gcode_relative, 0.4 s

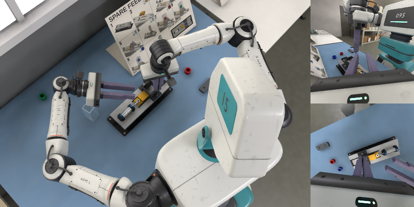R 401 -37 144, 0 0 -100, 25 97 0, 4. L 424 66 166, -52 -84 -17, -84 47 25, 30. Base. Camera 0 277 1197, 30 -24 -92, -53 -85 4

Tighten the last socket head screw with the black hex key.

T1 G91 G1 X0.0 Y0.0 Z0.0 A-0.2 B0.1 C-46.9 S0.3
